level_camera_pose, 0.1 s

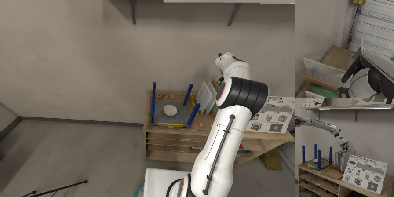R 589 525 694, 1 93 36, 99 5 -14, 5, tips 21 47 177, 22 85 178, 9 62 105, -14 57 93, -30 56 84. Base. Camera 821, 0 70 72, 100 0 0
R647631423501593536599505486005t500500500i500500500m500500500r500500500l500500500 B500500500

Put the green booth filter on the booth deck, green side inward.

R647632424501593536599504486005i500501500
